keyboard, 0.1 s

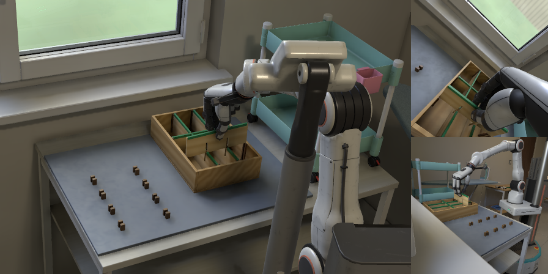R 128 1058 1664, 4 100 7, -50 -4 86, 0, tips 21 55 177, 33 77 178, 9 75 178, -14 61 79, -31 59 72. Base. Camera 1945, 5 54 84, 100 -9 0

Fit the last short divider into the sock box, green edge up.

> d1 f3 w1 j1
